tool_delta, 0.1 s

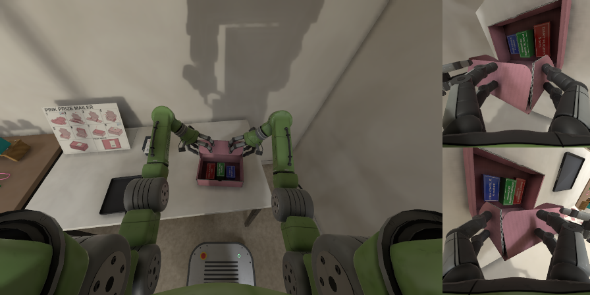R 80 595 446, -59 80 4, -80 -58 -18, 75, tips 19 -49 146, 18 42 147, -18 42 147, -18 -58 145. L -81 594 454, 59 81 -2, -78 58 25, 74, tips 19 50 146, 18 -40 147, -18 -42 146, -18 60 145. Base. Head 0 52. Camera 800, 0 79 61, 100 0 0

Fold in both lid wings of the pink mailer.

R507489489491498505501t499502500i500504500m500502500r500510502 L505512490509500497499t499496501i500497500m500499500r500489502 B500500500
